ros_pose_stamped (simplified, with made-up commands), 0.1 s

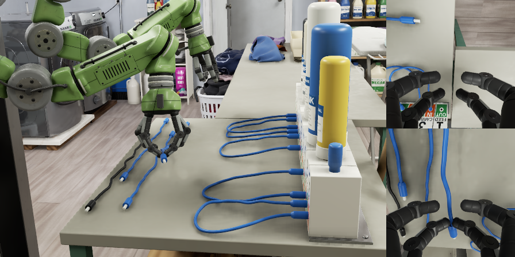R 439 -121 68, 5 -27 -96, 98 18 0, 26, tips 18 -21 130, 18 21 130, -18 9 144, -18 -9 144. L 483 399 135, 30 0 -95, 0 100 0, 26, tips 18 21 131, 18 -21 130, -18 -16 146, -18 16 146. Base. Camera 709 -1188 463, -17 94 -29, 98 17 -4
right_pose: {position: {x: 0.4394, y: -0.1205, z: 0.0683}, orientation: {x: 0.633, y: 0.762, z: -0.090, w: 0.107}}
right_gripper: {position: 0.0265}
right_thumb: {thumb_x: 0.0184, thumb_y: -0.0215, thumb_z: 0.1304}
right_index: {index_x: 0.0184, index_y: 0.0210, index_z: 0.1304}
right_middle: {middle_x: -0.0184, middle_y: 0.0090, middle_z: 0.1438}
right_ring: {ring_x: -0.0184, ring_y: -0.0090, ring_z: 0.1440}
left_pose: {position: {x: 0.4830, y: 0.3985, z: 0.1354}, orientation: {x: 0.001, y: 0.989, z: -0.001, w: 0.150}}
left_gripper: {position: 0.0262}
left_thumb: {thumb_x: 0.0184, thumb_y: 0.0210, thumb_z: 0.1307}
left_index: {index_x: 0.0184, index_y: -0.0212, index_z: 0.1305}
left_middle: {middle_x: -0.0184, middle_y: -0.0161, middle_z: 0.1464}
left_ring: {ring_x: -0.0184, ring_y: 0.0165, ring_z: 0.1463}
base: {forward: 0.0000, left: 0.0000, turn_left: 0.000}

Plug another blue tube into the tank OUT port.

right_pose: {position: {x: 0.4786, y: -0.1384, z: 0.0695}, orientation: {x: 0.533, y: 0.835, z: -0.076, w: 0.117}}
right_gripper: {position: 0.0263}
right_thumb: {thumb_x: 0.0184, thumb_y: -0.0208, thumb_z: 0.1306}
right_index: {index_x: 0.0184, index_y: 0.0214, index_z: 0.1311}
right_middle: {middle_x: -0.0184, middle_y: -0.0094, middle_z: 0.1338}
right_ring: {ring_x: -0.0184, ring_y: 0.0067, ring_z: 0.1362}
left_pose: {position: {x: 0.4835, y: 0.3984, z: 0.1340}, orientation: {x: 0.001, y: 0.989, z: -0.001, w: 0.149}}
left_gripper: {position: 0.0261}
left_thumb: {thumb_x: 0.0184, thumb_y: 0.0212, thumb_z: 0.1310}
left_index: {index_x: 0.0184, index_y: -0.0208, index_z: 0.1305}
left_middle: {middle_x: -0.0184, middle_y: -0.0163, middle_z: 0.1461}
left_ring: {ring_x: -0.0184, ring_y: 0.0168, ring_z: 0.1464}
base: {forward: 0.0002, left: 0.0000, turn_left: 0.000}
